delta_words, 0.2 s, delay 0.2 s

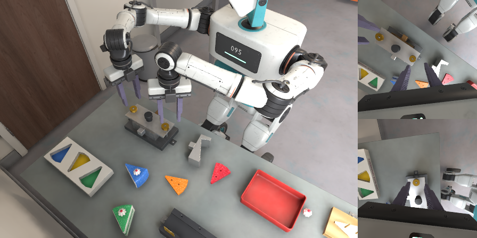R -212 693 665, -1 100 -1, 77 1 64, 48. L -61 679 553, -5 100 -2, 99 6 12, 48. Camera 832, -4 78 63, 100 5 0

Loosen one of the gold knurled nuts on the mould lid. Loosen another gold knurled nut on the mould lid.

R left 2 down 19 near 4 cw 6 tipright 1 L left 22 down 27 away 15 tipaway 1 cw 23 tipright 3
